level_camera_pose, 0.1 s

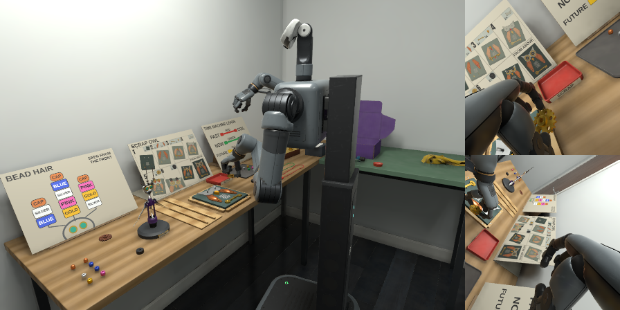R 31 222 1652, -33 91 27, -77 -9 -64, 14, tips 18 25 107, 26 68 109, 6 43 75, -13 40 66. L -25 504 1361, -2 100 2, 79 3 -61, 23, tips 16 -20 108, 26 -73 109, 6 -45 64, -14 -43 57. Base. Camera 1378, -1 28 96, 100 4 0
R508556663467591527423491436014t500500500i500500500m500500500r500500500 L494626590498600502579503439023t500500500i500500500m500500500r500500500 B500500500

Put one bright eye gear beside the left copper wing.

R508556663467591527423491436015 L480626585498600502583503444008t502489497i499511496m500500499
